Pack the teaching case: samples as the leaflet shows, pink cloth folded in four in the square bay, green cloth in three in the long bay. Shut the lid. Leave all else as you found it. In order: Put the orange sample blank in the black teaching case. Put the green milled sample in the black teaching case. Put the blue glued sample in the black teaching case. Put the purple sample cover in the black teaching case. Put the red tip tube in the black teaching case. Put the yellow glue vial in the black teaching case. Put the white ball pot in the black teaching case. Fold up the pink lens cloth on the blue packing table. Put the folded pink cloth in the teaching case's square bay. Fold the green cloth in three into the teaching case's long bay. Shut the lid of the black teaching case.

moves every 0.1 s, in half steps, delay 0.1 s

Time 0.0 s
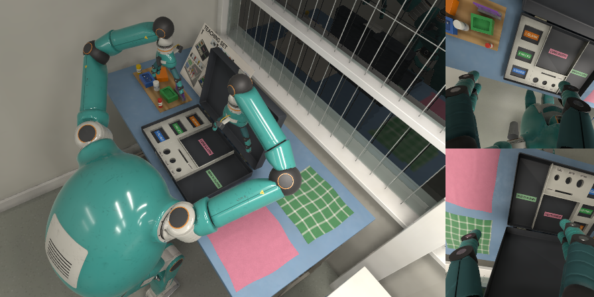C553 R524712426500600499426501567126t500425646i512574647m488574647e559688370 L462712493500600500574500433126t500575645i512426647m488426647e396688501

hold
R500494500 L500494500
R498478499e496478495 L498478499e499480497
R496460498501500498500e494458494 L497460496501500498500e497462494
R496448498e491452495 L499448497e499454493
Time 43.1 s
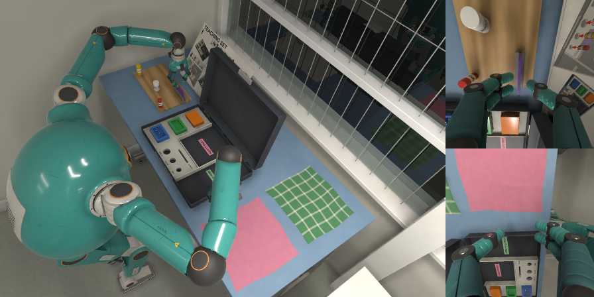C553 R518739381500600500417500445050t500466645i512533647m488533647e504686308 L468759546500600500585500553021t500520645i512482646m488482646e393694534

L500536500
L500538500
L500532500
L500518500
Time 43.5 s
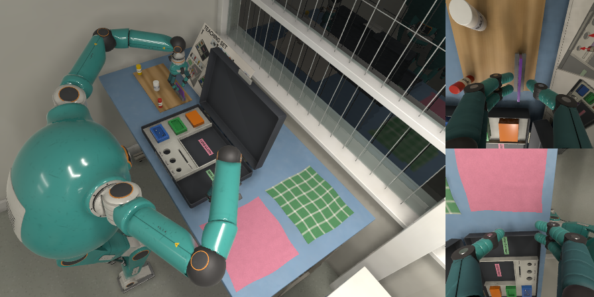C553 R518739381500600500417500445050t500466645i512533647m488533647e504686308 L468765546500600500584500554021t500520645i512482646m488482646e394696535

hold
hold
Lt500496500i500503500m500504500
Li500504500
Lt500495500i500504500m500504500
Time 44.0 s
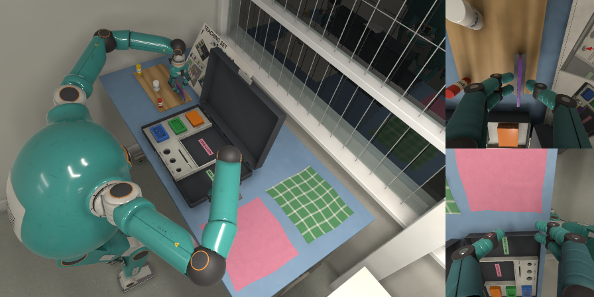C553 R518739381500600500416500445050t500466645i512533647m488533647e504686308 L468767546500600500584500554018t500518645i512483646m488483646e394697535

Lt500496500i500504500m500505500
Lt500496500i500504500
Lt500496500i500504500m500505500
Lt500496500i500504500m500505500
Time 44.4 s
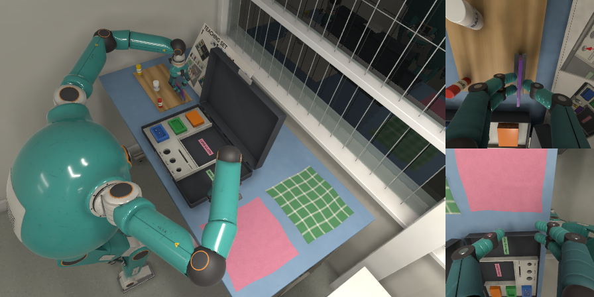C553 R518739381500600500416500445050t500466645i512533647m488533647e504686308 L468767546500600500584500554007t500512645i512488646m488489646e394697535

Lt500496500i500504500m500505500
Lt500495500i500504500m500502500
Lt500501500i500505500m500499500
Lt500498499i500501500m500503499
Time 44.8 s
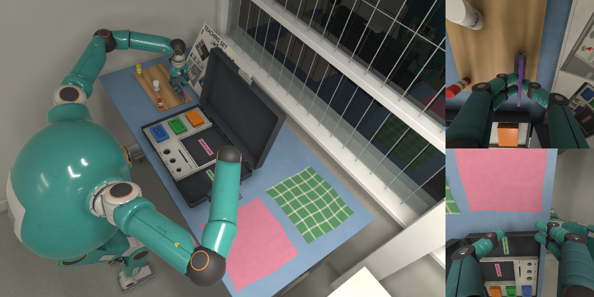C553 R518739381500600500416500445050t500466645i512533647m488533647e504686308 L468767546500600500584500554002t500510646i512491647m488491647e394697535

Lt500494497i500504498m500507497
Lt500488495i500506496m500509496
Li500507496
Lt500489495i500507497m500509497
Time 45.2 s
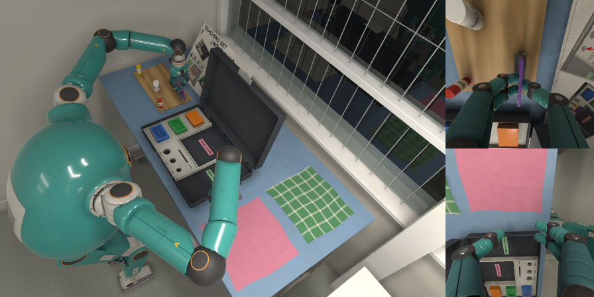C553 R518739381500600500416500445050t500466645i512533647m488533647e504686308 L468767546500600500584500554001t500510645i512492646m488492646e394697535

hold
hold
L500476500i500508497
L500446500
L501420498
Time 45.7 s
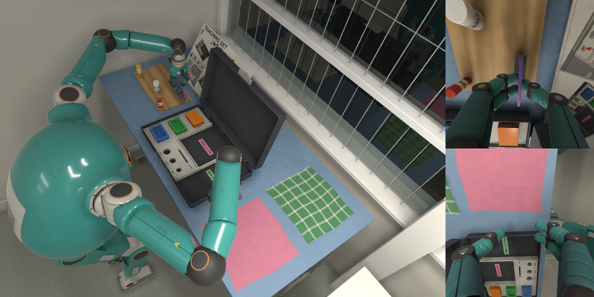C553 R518739382500600500417500445050t500466645i512533647m488533647e504686308 L468764546500600500584500554000t500509645i512492646m488492647e394695534

L497408496
L481416480
L467434461e463466498
L473464433500500500500e465470497
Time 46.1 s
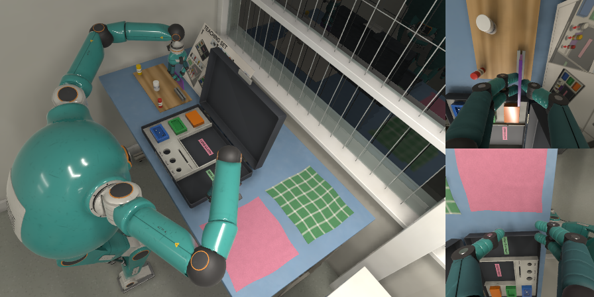C553 R518739381500600500417500445050t500466645i512533647m488533647e504687308 L465745543501600501584499554000t500509645i512492646m488492647e389688534

L489488407501500498500e485486498
L506500398e505496498
L515504399e525496496
L520504397e536492493
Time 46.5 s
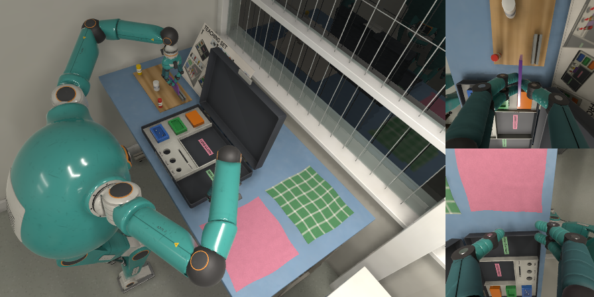C553 R518739381500600500416500445050t500466645i512533647m488533647e504686308 L463742526501600502584498554000t500509645i512492646m488492647e387686533

L522502398e542492491
L522502398498500499500e551492487
L520502397
L520502397
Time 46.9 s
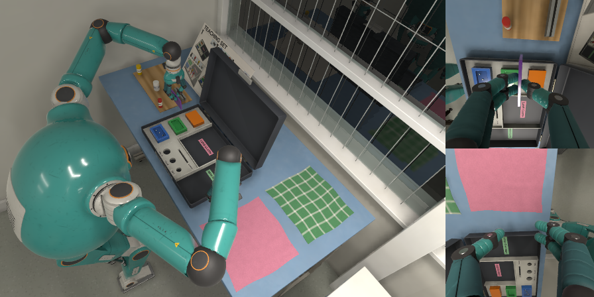C553 R518739381500600500416500445050t500466645i512533647m488533647e504686308 L467743504501600502584498554000t500509645i512492646m488492647e397684531

L522502398
L522502398
L520502397e568488464
L519502399e569488458
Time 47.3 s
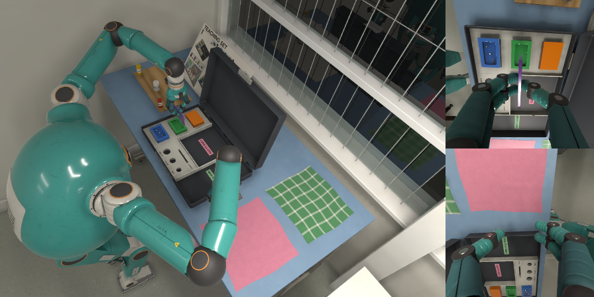C553 R518739381500600500416500445050t500466645i512533647m488533647e504686308 L472744478501600502584498554000t500509645i512492646m488492647e415682524

L519504399501500498500e570490452
L520512401e570496447
L519526408e565504449
L513548434
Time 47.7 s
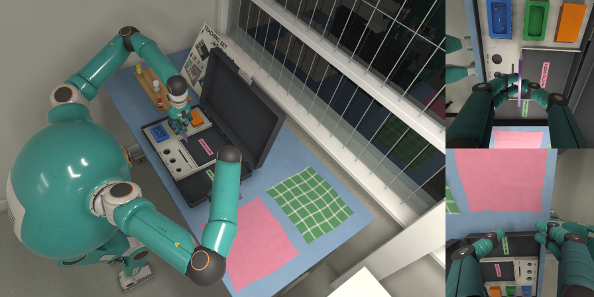C553 R518739381500600500417500445050t500466645i512533647m488533647e504686308 L476746456502600503584497554000t500509645i512492646m488492647e431681512

L506564464
L502554488
L501536498
L500518500
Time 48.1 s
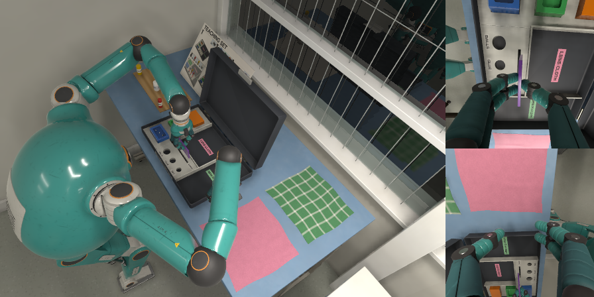C553 R518739381500600500417500445050t500466645i512533647m488533647e504687308 L478757449501600502584497554000t500509645i512492646m488492647e436686509

L500504500
hold
hold
hold
L499502502
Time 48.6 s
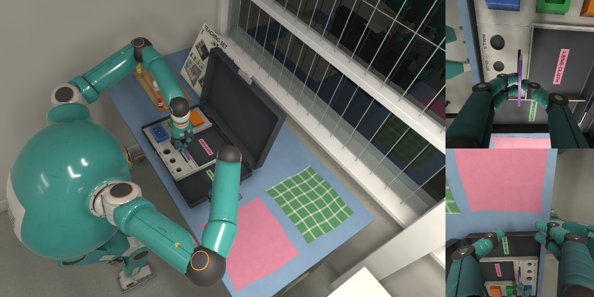C553 R518739381500600500417500445050t500466645i512533647m488533647e504687308 L478759449502600502584497554000t500509645i512492646m488492647e436687510

L498506504496500503500
L496510503495502504500
L497510505495502504500
L497510505496502503500
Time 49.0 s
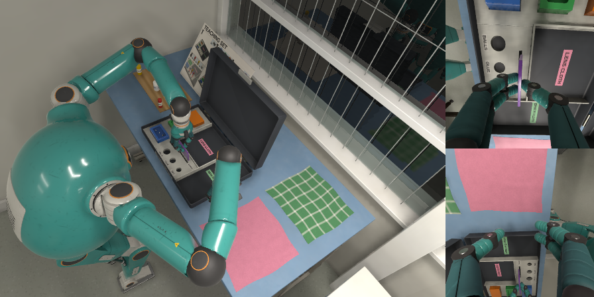C553 R518739381500600500416500445050t500466645i512533647m488533647e504687308 L477761450499600499585501553000t500509645i512492646m488492647e435689511

L498510504496502503500
L496510503498502504500
L498510504498500504500
L499512502
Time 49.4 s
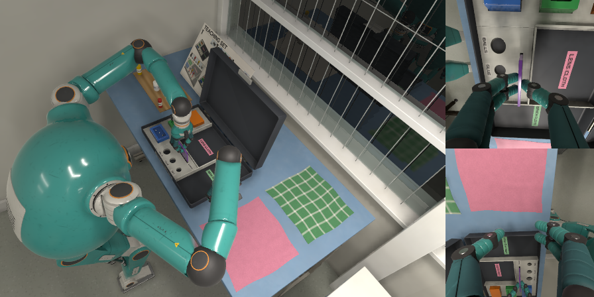C553 R518739381500600500416500445050t500466645i512533647m488533647e504687308 L476763450497600497585504553000t500509645i512492646m488492647e435691512

L499512502
L500510500
L500510500
L500512500
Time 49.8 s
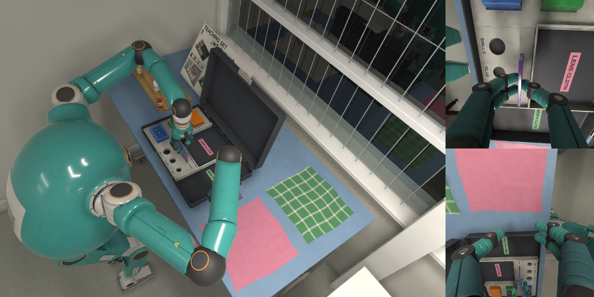C553 R518739381500600500416500445050t500466645i512533647m488533647e504687308 L476765450497600497585504553000t500509645i512492646m488492647e435693512

L500512500
L500512500
L500510500
L500506500
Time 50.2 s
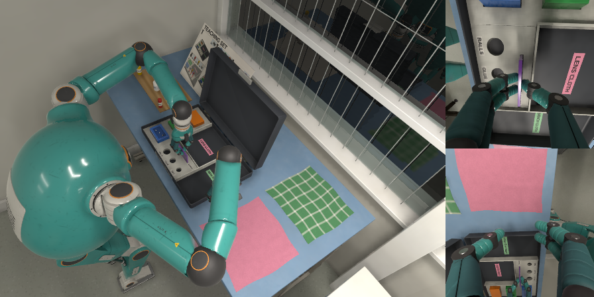C553 R518739381500600500416500445050t500466645i512533647m488533647e504687308 L476767450497600497585504553000t500509645i512492646m488492647e435694512

Lt500491496m500510496
L500500500
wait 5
Lt500495498i500504498m500505498
Lt500501500i500501500m500501500
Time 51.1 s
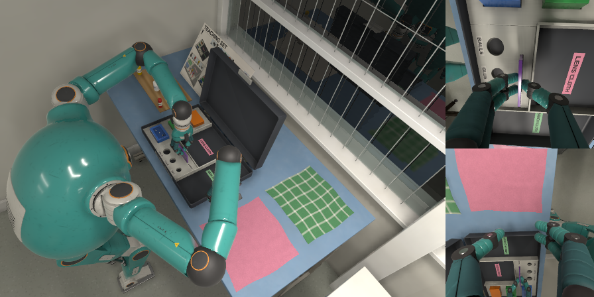C553 R518739381500600500417500445050t500466645i512533647m488533647e504687308 L476767450497600497585504553000t500509645i512492646m488492647e435694512

Lt500501500i500498500m500498500
Lt500502500i500497500m500497500
Lt500503500i500496500m500496500
Lt500505500i500495500m500494500
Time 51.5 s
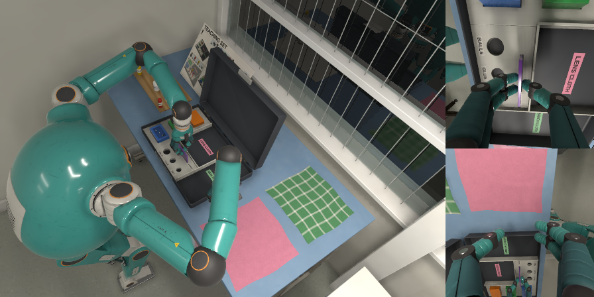C553 R518739381500600500417500445050t500466645i512533647m488533647e504687308 L476767450497600497585504553006t500512645i512489646m488490647e435694512

Lt500503500i500497500m500496500
Lt500502500i500498500
hold
hold
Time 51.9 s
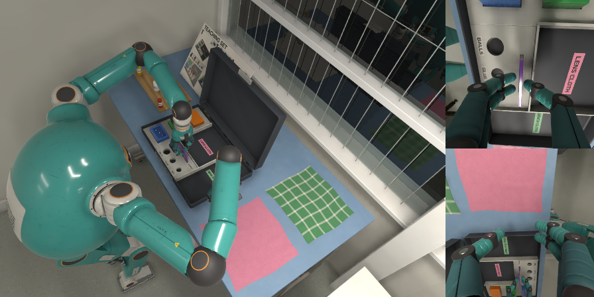C553 R518739381500600500416500445050t500466645i512533647m488533647e504687308 L476768450497600497585504553013t500515646i512486646m488486647e435694512

L500486500
L500462500
L494442511t500508500i500492500m500492499
L486432529t500512500i500488500m500488499
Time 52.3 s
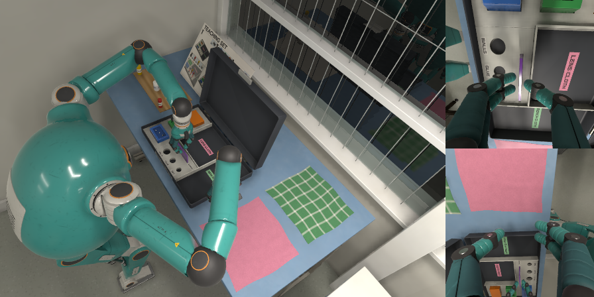C553 R518739381500600500416500445050t500466645i512533647m488533647e504687308 L476760451497600497585504553015t500517646i512485646m488485647e434690513

L477444554
L467470576
L462492589500500500500t500502500
L460498592503500499500
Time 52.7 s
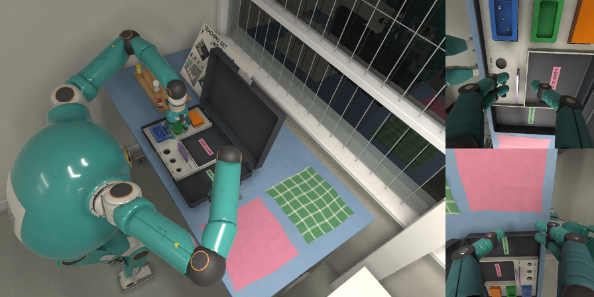C553 R518739381500600500416500445050t500466645i512533647m488533647e504687308 L469752467498600497585504553036t500527646i512474647m488474646e419687523

L460498592e419496540
L460498592e414494535
L460500592501498498500
L460500592503498499500
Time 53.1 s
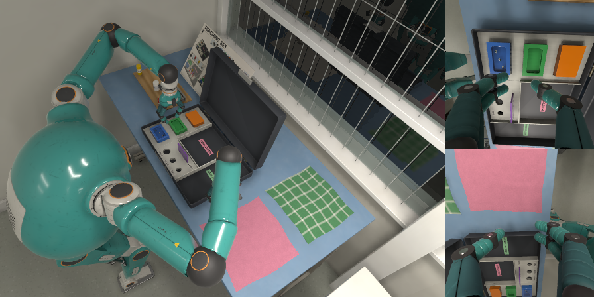C553 R518739381500600500416500445050t500466645i512533647m488533647e504687308 L461752487499600498585502553036t500527646i512474647m488474646e400687531

L462498593
L462498593
L460498592
L460500592503498499500
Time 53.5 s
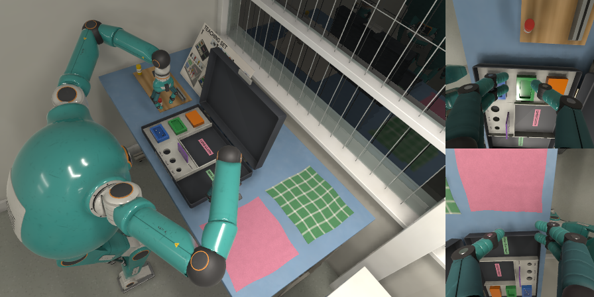C553 R518739381500600500416500445050t500466645i512533647m488533647e504687308 L452752508499600498585502553036t500527646i512474647m488474646e382688534

L463508587
L467522576503500499500
L477532554e469502499
L488532525
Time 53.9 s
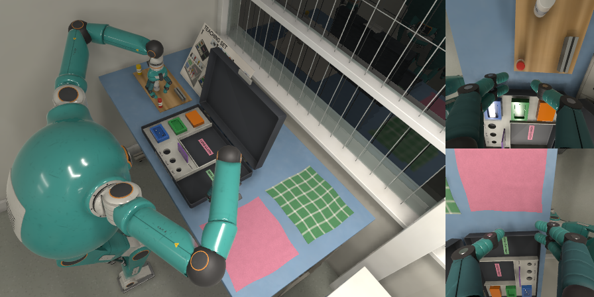C553 R518739381500600500416500445050t500466645i512533647m488533647e504687308 L446755523500600499584500554036t500527646i512474647m488474646e373689534

L498522508
L500512500
hold
hold
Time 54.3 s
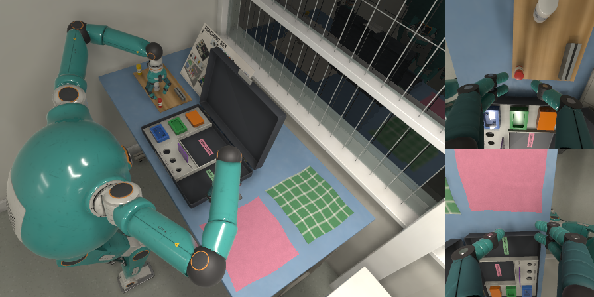C553 R518739381500600500416500445050t500466645i512533647m488533647e504687308 L445759525500600500584500554036t500527646i512474647m488474646e371690534

hold
L499514502
L499530502
L499536502
L498534499
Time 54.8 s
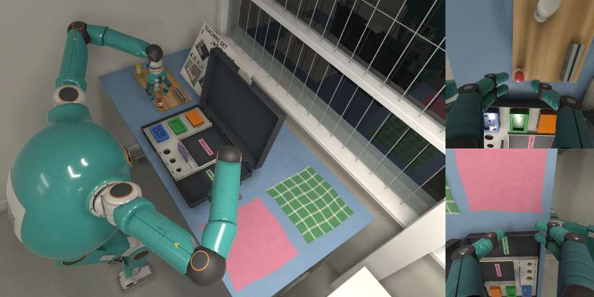C553 R518739381500600500417500445050t500466645i512533647m488533647e504687308 L445762525500600500584500554036t500527646i512474647m488474646e372690535

L500528500
L500522500
L500512500
hold
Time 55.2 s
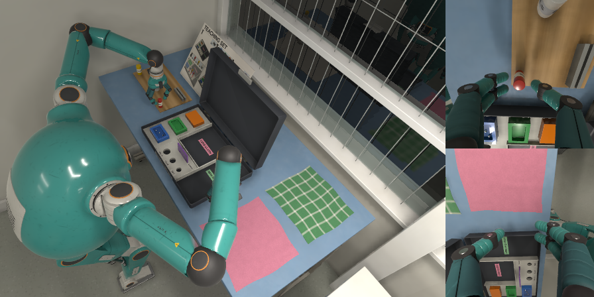C553 R518739381500600500417500445050t500466645i512533647m488533647e504687308 L445769525500600500584500554036t500527646i512474647m488474646e373693535

hold
Lt500495500i500504500m500503500
Lt500488500i500512500m500511500
Lt500488500
Lt500494500i500511500m500511500
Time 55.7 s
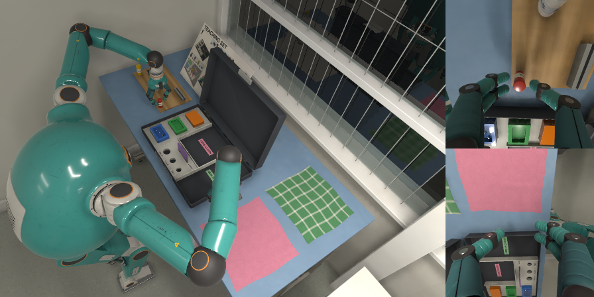C553 R518739381500600500417500445050t500466645i512533647m488533647e504687308 L445769525500600500584500554024t500520646i512480647m488479646e372693535

Lt500495500i500505500m500504500
Li500503500m500504500
Lt500496498i500501499m500500499
Lt500493497i500504498m500503499
